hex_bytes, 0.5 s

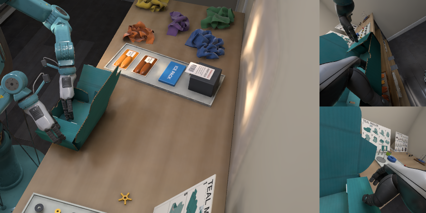R -283 925 746, 34 92 17, 44 0 -90, 40, tips 16 19 124, 21 74 125, 4 74 125. L -298 1003 945, -1 100 5, -21 -5 98, 96, tips 16 8 123, 21 -106 124, 4 -107 125. Base. Camera 1883, 5 72 69, 100 -7 0

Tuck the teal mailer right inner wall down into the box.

7B98188A87FC7FF7EBACA7ED803802800800800800800800800800800800800800009800800800800800800800800800800800800
